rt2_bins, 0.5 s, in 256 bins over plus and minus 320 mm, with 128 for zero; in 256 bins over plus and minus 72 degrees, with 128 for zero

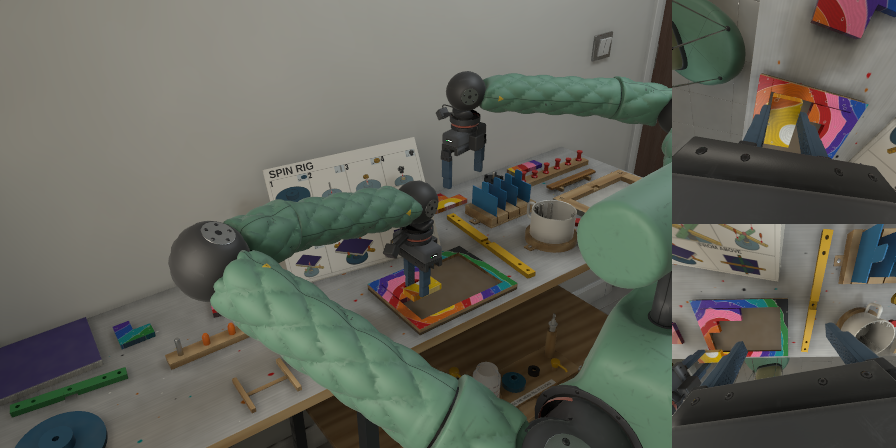R 664 -356 235, 0 0 -100, 0 -100 0, 110. L 578 -85 92, 0 1 -100, 98 -17 0, 38. Base. Camera -146 741 889, 66 -56 -50, -67 -73 -7

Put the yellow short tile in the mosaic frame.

0 128 128 128 128 128 128 0 126 123 112 129 128 125 190 128 128 128
